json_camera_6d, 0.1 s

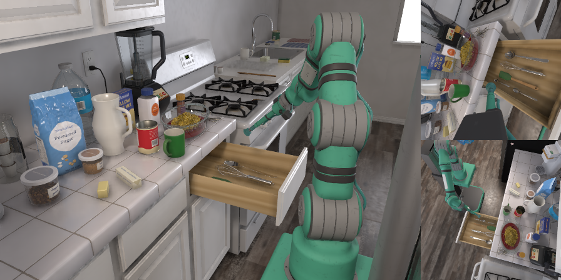R 141 -29 1346, -58 48 65, 80 47 36, 40. Camera 1553, -2 -91 -42
{"arm": {"position": [0.141, -0.029, 1.346], "rotation": [0.133, -0.736, 0.663, 0.802, 0.474, 0.364], "gripper": 0.040}}

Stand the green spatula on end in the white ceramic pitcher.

{"arm": {"position": [0.121, -0.003, 1.378], "rotation": [0.179, -0.646, 0.742, 0.842, 0.491, 0.224], "gripper": 0.040}}
